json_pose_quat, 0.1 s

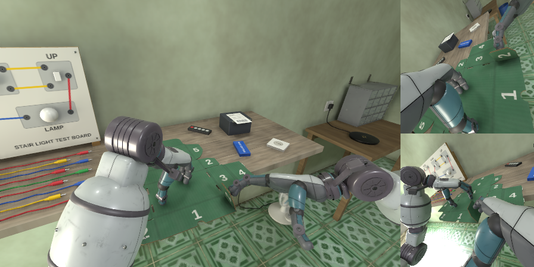R 677 -115 861, -19 84 -51, 98 18 -7, 119, tips 21 -45 130, 30 160 130, 6 160 132. L 877 30 843, 10 6 -99, -56 83 -1, 80, tips 20 -8 153, 30 -109 154, 6 -108 154. Base. Camera 454 161 1250, 79 -40 -46, -44 -90 2
{"right": {"position": [0.677, -0.115, 0.861], "rotation": [0.398, -0.568, -0.657, -0.295], "gripper": 0.119, "thumb": [0.021, -0.045, 0.130], "index": [0.030, 0.160, 0.130], "middle": [0.006, 0.160, 0.132]}, "left": {"position": [0.877, 0.030, 0.843], "rotation": [0.058, -0.291, 0.955, 0.012], "gripper": 0.080, "thumb": [0.020, -0.008, 0.153], "index": [0.030, -0.109, 0.154], "middle": [0.006, -0.108, 0.154]}, "base": [0.000, 0.000, 0.000]}

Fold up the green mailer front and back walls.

{"right": {"position": [0.672, -0.143, 0.833], "rotation": [0.449, -0.548, -0.621, -0.337], "thumb": [0.022, -0.045, 0.130]}, "left": {"position": [0.878, 0.030, 0.827], "rotation": [0.057, -0.289, 0.956, 0.012], "gripper": 0.082, "thumb": [0.028, -0.004, 0.153], "index": [0.032, -0.105, 0.155]}}
